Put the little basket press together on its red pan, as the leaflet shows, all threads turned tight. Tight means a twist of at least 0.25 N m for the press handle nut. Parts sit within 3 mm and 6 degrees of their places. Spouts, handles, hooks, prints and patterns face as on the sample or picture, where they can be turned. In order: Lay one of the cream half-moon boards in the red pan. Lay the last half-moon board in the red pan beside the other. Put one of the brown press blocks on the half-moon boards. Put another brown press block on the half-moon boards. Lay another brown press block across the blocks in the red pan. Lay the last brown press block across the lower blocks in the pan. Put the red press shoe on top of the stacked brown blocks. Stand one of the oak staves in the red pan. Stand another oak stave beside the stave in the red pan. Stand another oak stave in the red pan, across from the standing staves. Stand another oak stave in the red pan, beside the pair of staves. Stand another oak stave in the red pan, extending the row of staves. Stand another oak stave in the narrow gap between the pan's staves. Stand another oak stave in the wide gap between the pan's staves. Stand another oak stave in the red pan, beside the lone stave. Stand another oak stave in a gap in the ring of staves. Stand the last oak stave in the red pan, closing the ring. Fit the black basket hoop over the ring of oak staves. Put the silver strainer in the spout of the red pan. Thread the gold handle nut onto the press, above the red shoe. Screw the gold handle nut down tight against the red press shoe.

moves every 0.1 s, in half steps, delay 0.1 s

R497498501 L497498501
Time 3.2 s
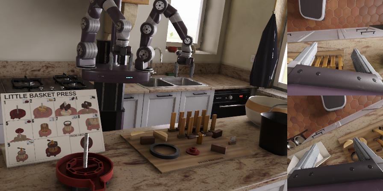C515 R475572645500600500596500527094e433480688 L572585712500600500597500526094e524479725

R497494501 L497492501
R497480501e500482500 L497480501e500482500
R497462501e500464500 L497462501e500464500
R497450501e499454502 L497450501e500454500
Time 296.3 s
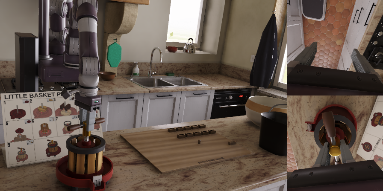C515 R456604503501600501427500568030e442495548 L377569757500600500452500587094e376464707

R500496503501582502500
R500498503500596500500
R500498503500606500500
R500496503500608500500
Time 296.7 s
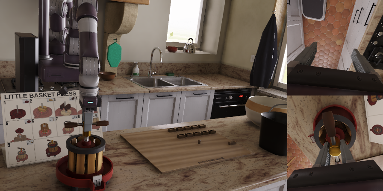C515 R456604503500600500474500597030e442495548 L377569757500600500451500587094e376464707

R500496503500606500500
R500498503500606500500
R500498503501606502500
R501498502501598502500
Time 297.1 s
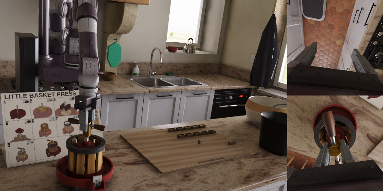C515 R456604503501600500549500587030e442495548 L377569757500600500451500587094e376464707

R501498502500564500500
hold
hold
hold
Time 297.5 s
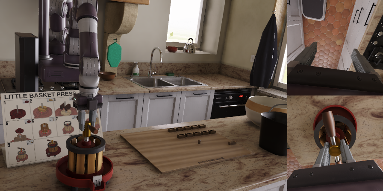C515 R456605503500600500583500555030e442496548 L377569757500600500451500587094e376464707

hold
hold
R501496502
R501494502
R500492500
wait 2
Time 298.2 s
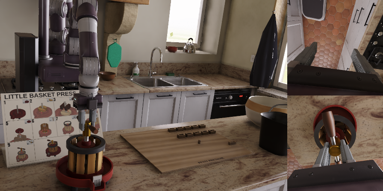C515 R456604503500600500583499555030e442495548 L377569757500600500451500587094e376464707

R500496503
hold
hold
R500496503500502500500
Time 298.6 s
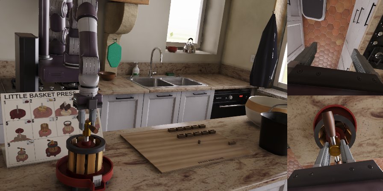C515 R456604503501600500583499555030e442495548 L377569757500600500451500587094e376464707

R500496503500506500500
R500496503498528501500
R500496503498556501500
R501496502500584500500
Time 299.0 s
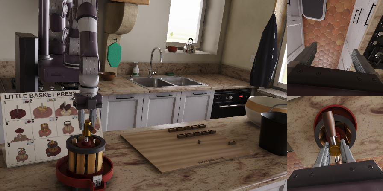C515 R456604503500600500590500543030e442495548 L377569757500600500451500587094e376464707

R501496502500602500500
R501496502500610500500
R501496502500606500500
R500496503500588500500
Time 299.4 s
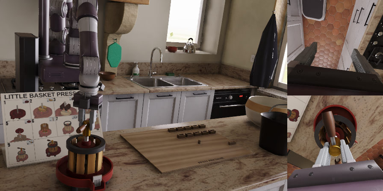C515 R456604503500600500596500473030e442495548 L377569757500600500451500587094e376464707

R498498501500566500500
R500498503500536500500
R500500503
R500502503
